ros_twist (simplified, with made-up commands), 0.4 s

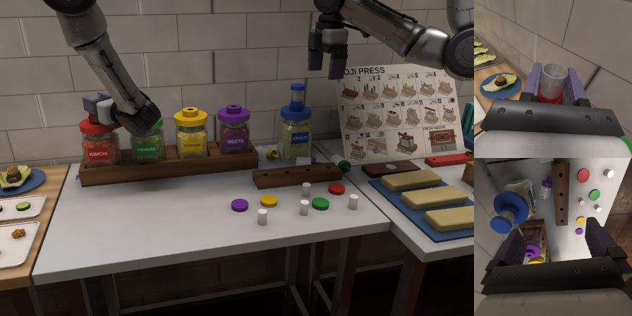R 161 -59 298, 0 1 -100, -98 17 1, 94. L 426 476 218, 89 45 4, 45 -89 0, 35. Base. Camera -581 598 515, 79 -43 -44, -47 -88 0

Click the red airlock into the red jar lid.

right_twist: {linear: {x: 0.000, y: 0.000, z: 0.000}, angular: {x: 0.00, y: 0.00, z: 0.00}}
right_gripper: {position: 0.094}
left_twist: {linear: {x: 0.000, y: 0.000, z: 0.032}, angular: {x: 0.00, y: 0.00, z: 0.00}}
left_gripper: {position: 0.025}
cmd_vel: {linear: {x: 0.000, y: 0.000}, angular: {z: 0.000}}
